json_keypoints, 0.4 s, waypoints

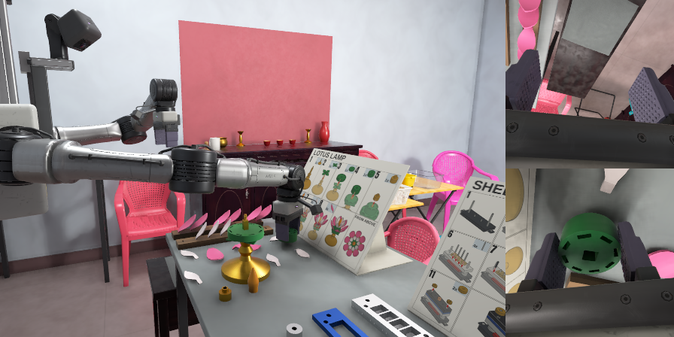R 677 -390 819, 0 0 -100, -94 -33 0, 55. L 448 -18 1077, 0 0 -100, 0 100 0, 94. Base. Camera 66 -1083 1178, 56 81 -17, 82 -57 0
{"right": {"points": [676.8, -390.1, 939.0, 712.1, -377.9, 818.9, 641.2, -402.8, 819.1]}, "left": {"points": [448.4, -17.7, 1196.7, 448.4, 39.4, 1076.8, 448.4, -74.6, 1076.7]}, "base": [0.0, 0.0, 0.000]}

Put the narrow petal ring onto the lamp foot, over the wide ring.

{"right": {"points": [611.4, -412.7, 1014.4, 633.4, -389.0, 894.3, 588.6, -436.6, 894.5]}, "left": {"points": [448.4, -18.1, 1196.8, 448.4, 38.9, 1076.8, 448.4, -75.1, 1076.8]}, "base": [0.0, -0.1, 0.000]}
